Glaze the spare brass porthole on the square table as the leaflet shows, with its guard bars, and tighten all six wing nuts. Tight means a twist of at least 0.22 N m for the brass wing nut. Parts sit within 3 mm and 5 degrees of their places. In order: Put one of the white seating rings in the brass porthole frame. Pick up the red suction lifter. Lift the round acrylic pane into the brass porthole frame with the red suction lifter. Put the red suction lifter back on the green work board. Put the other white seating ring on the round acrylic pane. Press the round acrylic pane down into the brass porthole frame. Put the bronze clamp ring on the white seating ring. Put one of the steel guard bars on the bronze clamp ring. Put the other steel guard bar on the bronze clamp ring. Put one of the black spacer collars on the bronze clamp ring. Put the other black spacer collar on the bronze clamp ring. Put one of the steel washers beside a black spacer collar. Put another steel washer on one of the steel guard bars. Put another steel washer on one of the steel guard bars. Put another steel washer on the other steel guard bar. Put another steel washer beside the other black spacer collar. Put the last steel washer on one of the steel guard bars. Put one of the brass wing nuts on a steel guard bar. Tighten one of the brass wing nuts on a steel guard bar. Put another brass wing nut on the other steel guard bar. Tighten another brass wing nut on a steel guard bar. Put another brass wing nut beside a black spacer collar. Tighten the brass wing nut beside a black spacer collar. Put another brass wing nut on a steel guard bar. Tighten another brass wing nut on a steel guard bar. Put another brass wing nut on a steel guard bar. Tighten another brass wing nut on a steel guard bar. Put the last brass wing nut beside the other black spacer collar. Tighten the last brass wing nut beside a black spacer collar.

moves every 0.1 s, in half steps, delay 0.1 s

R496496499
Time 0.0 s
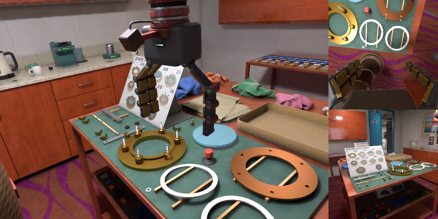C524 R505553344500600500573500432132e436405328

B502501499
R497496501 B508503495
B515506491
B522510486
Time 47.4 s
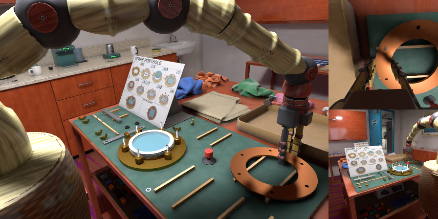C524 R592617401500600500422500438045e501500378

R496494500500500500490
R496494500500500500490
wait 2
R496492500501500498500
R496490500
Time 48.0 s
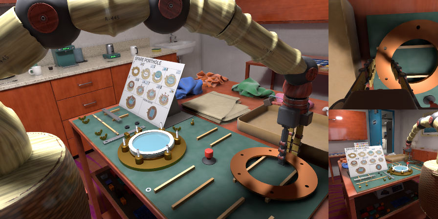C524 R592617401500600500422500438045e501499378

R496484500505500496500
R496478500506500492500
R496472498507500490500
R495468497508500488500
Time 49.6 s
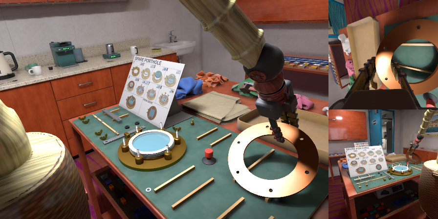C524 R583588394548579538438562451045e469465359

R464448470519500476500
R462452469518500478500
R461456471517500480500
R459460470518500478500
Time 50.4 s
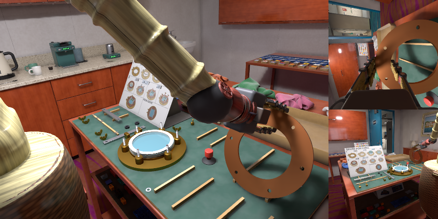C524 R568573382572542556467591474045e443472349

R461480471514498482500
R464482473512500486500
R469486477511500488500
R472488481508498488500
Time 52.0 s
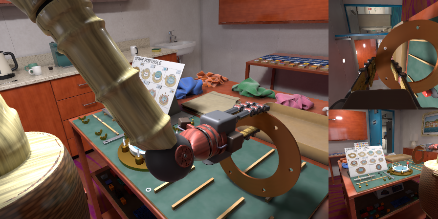C524 R552567372574512566491599493045e440474342

R469464513499486497500
R460464517499484497500
R453468521499480497500
R447474525501478498500
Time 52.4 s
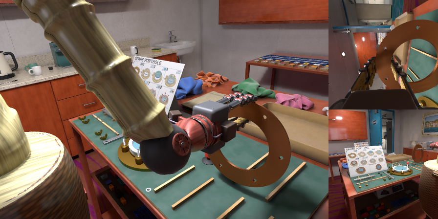C524 R545562375567513573492599490045e437471342

R439474527501474498500
R433476531499472497500
R426478534499470497500
R424482535499470497500
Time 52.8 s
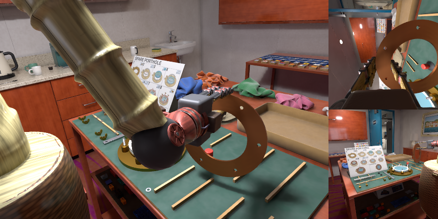C524 R530558382549514586494599488045e433467341

R421486536498468499500
R421488536498468499500
R421488536499468497500
R419490535501468498500
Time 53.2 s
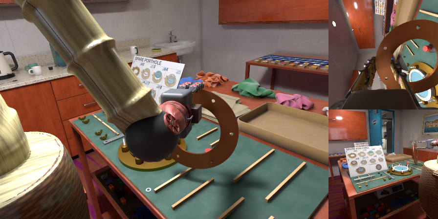C524 R514557390528515595496599485045e431465342

R421494536500470500500
R425496536498472499500
R432496532498474499500
R438496529500474500500
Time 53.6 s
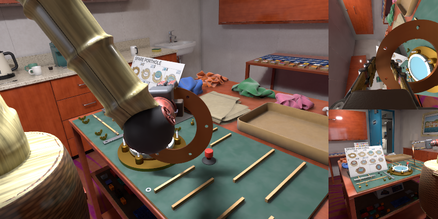C524 R498557398507517598499599483045e430463344

R446496526500478500500
R453496525500482500500
R458496521500484500500
R464498518500486500500
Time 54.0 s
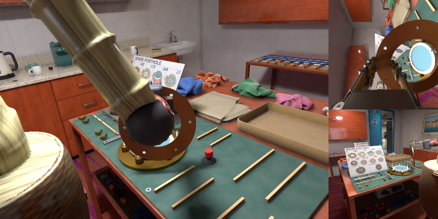C524 R489558403493517598501599483045e431463346

R472498515498488499500
R480496512500492500500
R486494509500494500500
R489494503
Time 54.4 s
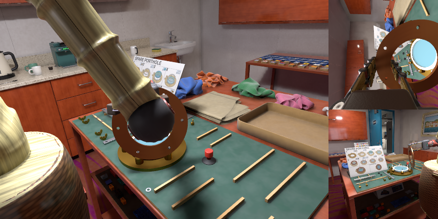C524 R484559406486517598502599483045e431463347

Re562460493
R496492498e562460493
Re564462494
Re555468494
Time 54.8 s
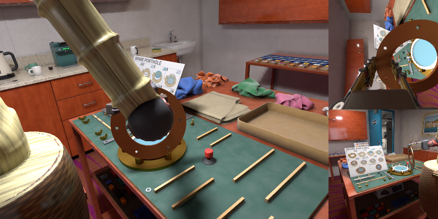C524 R484559406486517597502598483045e433462347

hold
hold
R496494503
R497494505498498499500
R496496512494498499500
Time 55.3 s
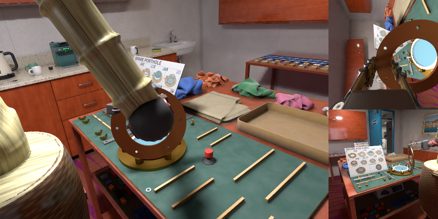C524 R484559407486517597502598483045e433462347

R497496519492500498500
R495498527490500497500
R493500530487498498500
R492502537485498499500
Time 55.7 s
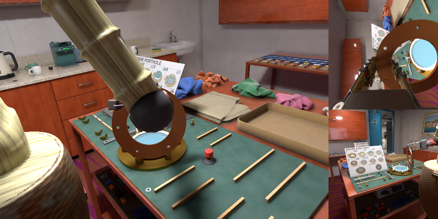C524 R484560411485523596503597477045e431460349

R492504543481500497500
R491506545478500495500
R491506545476500494500
R492508543473500495500
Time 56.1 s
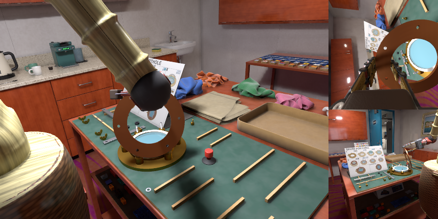C524 R482563422485538591505592462045e425455354

R492512541469500495500
R492516541470498493500
R492518541470498493500
R492520541467500494500
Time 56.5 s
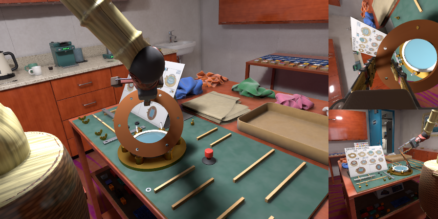C524 R480569431486559580508581442045e420451358

R492520538467500494500
R492524537470500493500
R492526537469498495500
R493530535469498495500
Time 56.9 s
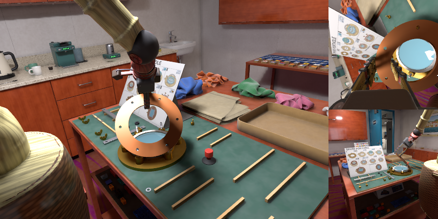C524 R479576440489578562511563423045e421448364

R493532532471498494500
R493538530473498495500
R494546529473498495500
R494558524473498495500
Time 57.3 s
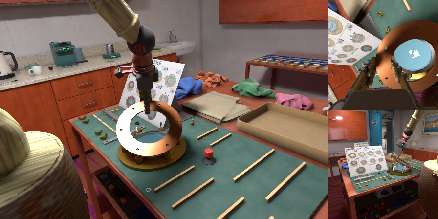C524 R478585447492591540513541410045e427446376

R494564521475498496500
R494562515477500497500
R495548513479500498500
R496534512475500496500
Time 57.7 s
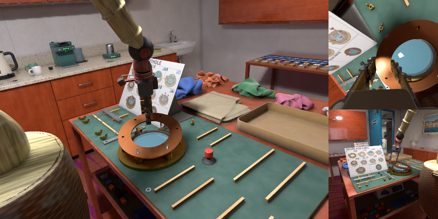C524 R478599451495598519514519403045e435451391

R495532511473500495500
R494524508475500496500
R496514507477500497500
R497506505479498496500
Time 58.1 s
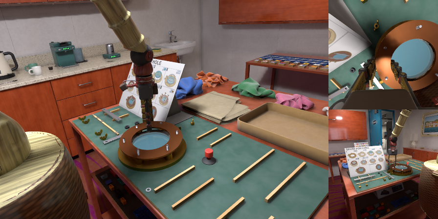C524 R477607452498600499514500401045e437456402

R497500505484498496500
R497496505488500496500
R498494504492500498500
Re514504525
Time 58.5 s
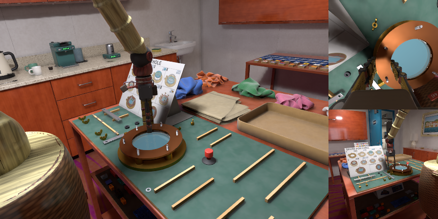C524 R477609453500599490515490402045e437458406

R498492504e515502523
Re512504520
hold
R498500504497500501512
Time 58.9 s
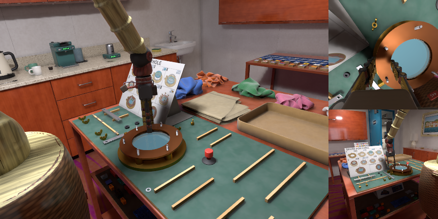C524 R477609453500599489515489402045e438458408

hold
hold
hold
hold
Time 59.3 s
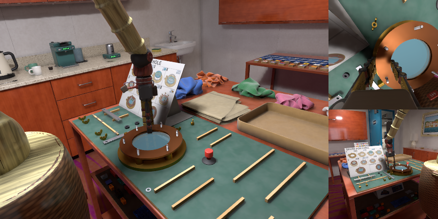C524 R477610453500599488515488402047e438458408

R498496499500500500500
hold
hold
R499490493
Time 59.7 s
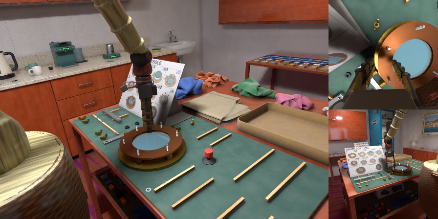C524 R477609454501599488515488402058e438458408

R498480495
R496464500500498500500
R489452503502494501479
R472446510504484502500
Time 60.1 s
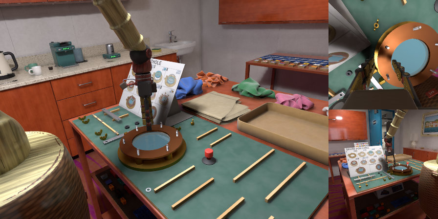C524 R476604454501599489516489402057e436454406

R455452517506476501500
R434478523508464502500
R424506526507456504500
R427530523509456505500
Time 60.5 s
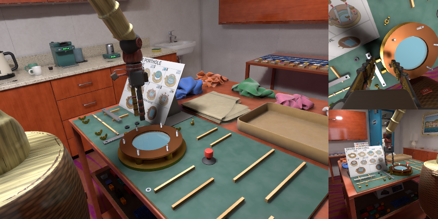C524 R465597459502600494537493407045e427450404

R441542519509460505500
R461542509506470505500
R480532503504480505500
R493514501504490502500
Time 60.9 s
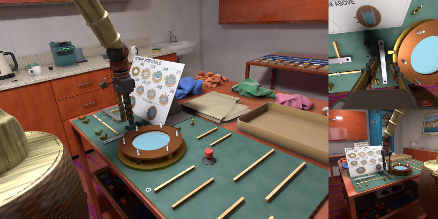C524 R454606463500600498560499420036e426453408

R496502498
hold
hold
hold
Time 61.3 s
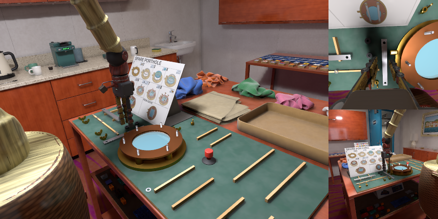C524 R454607463500600499562500422036e426453408

hold
R503496495
R504496493
hold
hold
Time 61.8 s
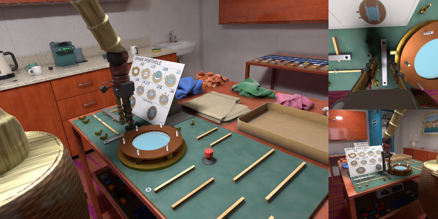C524 R454607463500600500562500422036e426453407

hold
R501508498
R502522496500502500500
R503536495
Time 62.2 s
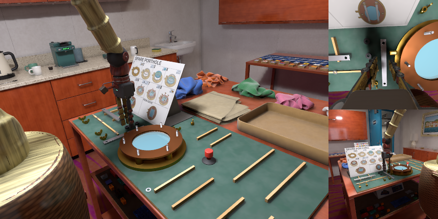C524 R454610463500600499562500421036e427455409

R502540496502502501463
R502530496
R499516497501500498500
R499504497
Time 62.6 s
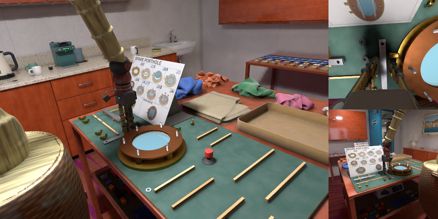C524 R455617463500600500561500421036e429459412

hold
hold
hold
hold
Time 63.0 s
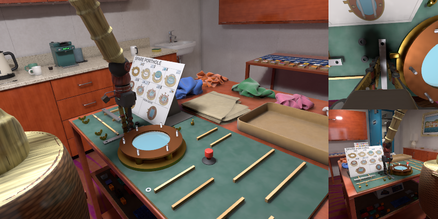C524 R455617462500600500561500421020e429459412

hold
R501488498
R503474495
R507452490
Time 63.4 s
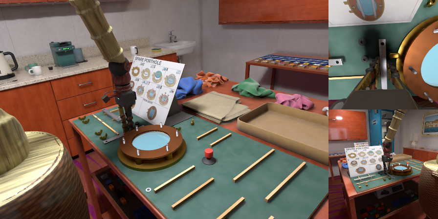C524 R455615462500600500561500421019e428458411

R515434483
R529420474
R542418463
R554430451
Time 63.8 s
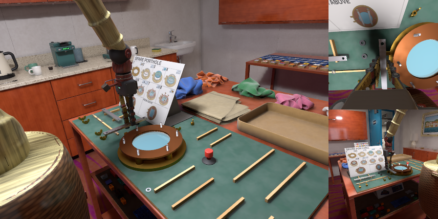C524 R461600457500600501561500421019e427448401

R564450445497498501500
R564476445
R558498449
R543514459
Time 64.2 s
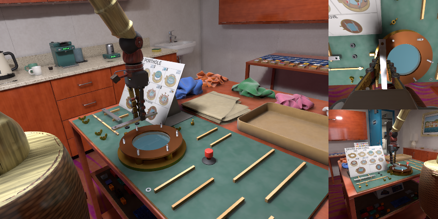C524 R474595446499600500562500422019e431445393

R531520471
R515516483
R504508493
R499502497
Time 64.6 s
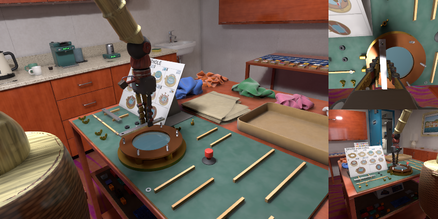C524 R478599443500600499562500421019e435447394

hold
hold
hold
R500496496502500501500
R500498496
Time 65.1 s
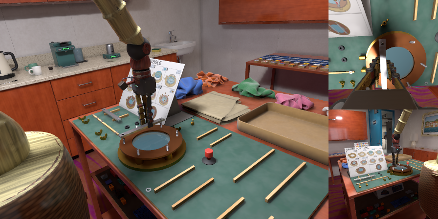C524 R478599443500600500562500422019e435447394

R500498496503498499500
R500500496
R498502495
R500506496
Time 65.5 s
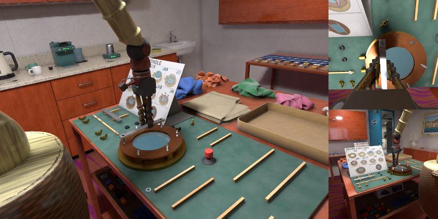C524 R478600442500600501563501422019e435447393

R499510497
R501514498502500501500
R499514497
R499512497
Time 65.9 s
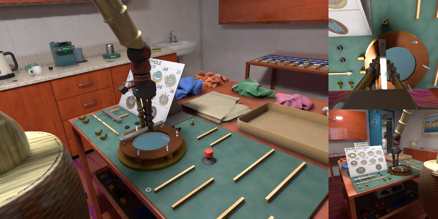C524 R478603442500600501563501422019e436449395

R499508497
R499504497
R499500497
hold
